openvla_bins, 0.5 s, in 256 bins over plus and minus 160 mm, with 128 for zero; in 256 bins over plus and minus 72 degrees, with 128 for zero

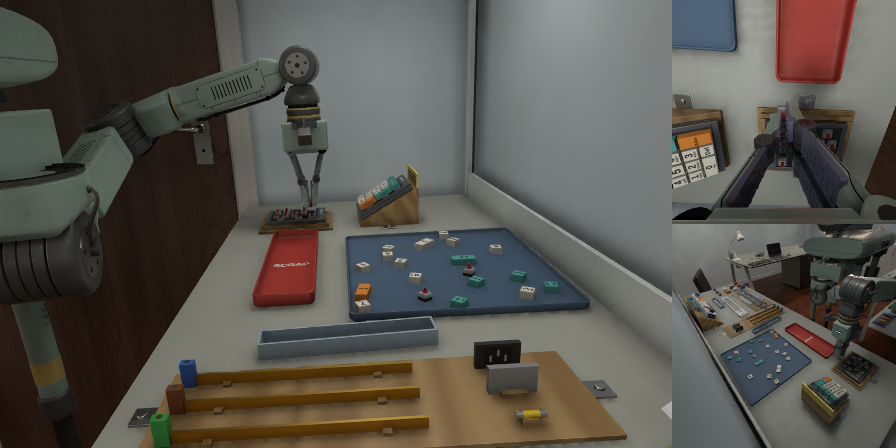R -51 -54 930, 6 96 29, -100 7 -3, 3. Base. Camera 288, -6 -96 -29

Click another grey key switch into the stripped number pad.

100 114 199 128 131 129 0 128 128 128
